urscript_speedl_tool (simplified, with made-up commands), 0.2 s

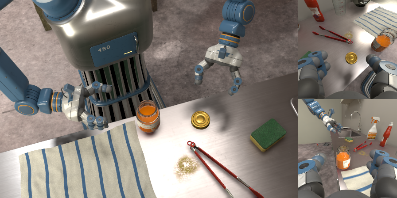R -184 976 535, 99 9 -5, -5 0 -100, 90, tips 0 -57 117, 15 56 118, -15 56 118. L 153 974 599, -30 60 -74, -93 -2 36, 80, tips 0 52 116, 15 -51 117, -15 -51 117. Camera 1126, -4 87 49, 100 5 0

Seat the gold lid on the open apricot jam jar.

right: speedl(in_tool([-0.091, -0.018, 0.069, 0.27, 0.19, 0.00]), a=5)
right: rq_move(39)
right: set_thumb([0.000, 0.000, 0.000])
right: set_index([0.000, 0.000, 0.000])
right: set_middle([0.000, 0.000, 0.000])
left: speedl(in_tool([-0.050, 0.033, 0.197, 0.11, -0.19, 0.36]), a=5)
left: rq_move(71)
left: set_thumb([0.000, 0.000, 0.000])
left: set_index([0.000, 0.000, 0.000])
left: set_middle([0.000, 0.000, 0.000])
